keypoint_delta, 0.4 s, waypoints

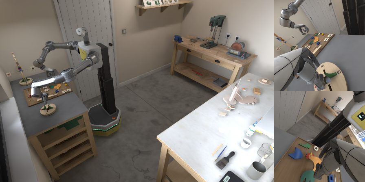R -1090 1086 1781, -5 99 -10, 91 8 40, 10, tips 17 32 121, 18 70 123, 7 47 79, -11 43 70. L -937 1102 1302, 1 100 0, 28 0 -96, 16, tips 16 -28 122, 17 -73 124, 7 -47 80, -11 -43 71. Base. Camera 2081, 0 59 81, 100 0 0

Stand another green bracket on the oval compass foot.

R539570588516504507503500537t500498500i500502501m500500501r500500501 L501500500501500496498500505t500500500i500500500m500500500r500500500 B500500500
